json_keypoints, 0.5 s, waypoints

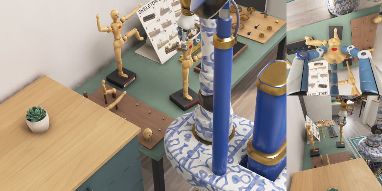R 351 -232 1057, 3 0 -100, 70 71 3, 46, tips 0 -29 146, 27 13 146, -29 17 147. Base. Camera -543 1024 2121, 52 -55 -65, -77 -63 -8
{"arm": {"points": [347.1, -232.2, 1177.3, 327.7, -255.1, 1056.5, 374.3, -208.3, 1058.2], "thumb": [0.0, -29.4, 145.6], "index": [26.7, 13.3, 145.6], "middle": [-29.3, 17.3, 146.7]}, "base": [0.0, 0.0, 0.000]}

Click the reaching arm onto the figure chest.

{"arm": {"points": [347.5, -231.9, 1181.7, 323.5, -259.4, 1060.8, 379.3, -203.2, 1062.8], "thumb": [0.0, -37.3, 146.7], "index": [32.7, 18.7, 145.8], "middle": [-33.7, 19.3, 145.7]}, "base": [-0.1, 0.0, 0.000]}
